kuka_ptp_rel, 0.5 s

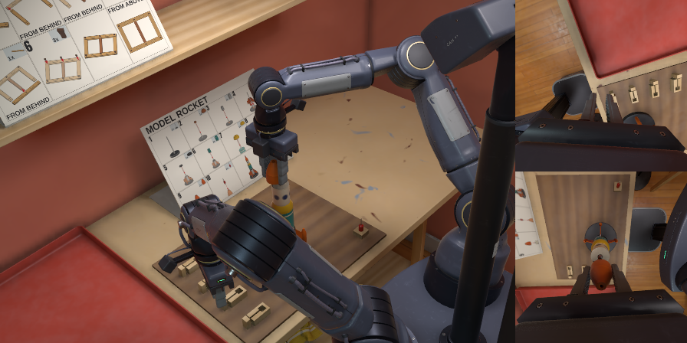R joints -9 45 48 76 -44 91 -36, 458 21 308, 0 0 -100, -100 -9 0, 38. L joints 47 14 46 117 -36 58 -93, 370 281 189, 0 -1 -100, 93 -38 1, 17. Torso joints 539. Base. Camera -367 759 1167, 61 -51 -61, -69 -72 -8

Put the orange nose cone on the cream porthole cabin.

R: PTP_REL {A1 2.36, A2 -0.71, A3 -0.41, A4 3.18, A5 -0.11, A6 -2.56, A7 -0.54}
R: GRIP(0.0)
L: PTP_REL {A1 0.03, A2 0.01, A3 -0.01, A4 -0.01, A5 0.01, A6 -0.01, A7 -0.05}
